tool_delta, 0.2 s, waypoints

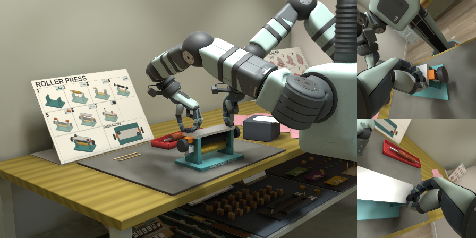R 161 361 1575, 0 100 0, -14 0 99, 19, tips 13 23 105, 20 54 105, 5 56 106, -9 36 47. L 25 363 1501, 0 100 -1, -98 1 20, 20, tips 14 -22 105, 20 -54 106, 5 -56 106, -8 -36 48. Base. Camera 493, 0 22 98, 100 2 0

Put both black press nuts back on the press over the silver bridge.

R499500499500500490501t500500500i500501500m500501500r500499500 L499499498500500489501t499500500i500500500m500499500r500500500
